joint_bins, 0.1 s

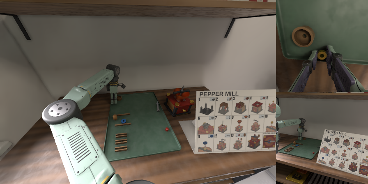R joints -57 102 89 74 85 99 56, 793 227 32, -4 12 -99, -96 -29 0, 20. Torso joints 608. Base. Camera 244 5 496, 82 5 -57, 6 -100 0

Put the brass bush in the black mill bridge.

128 129 127 127 127 129 129 30 128 128 128 128
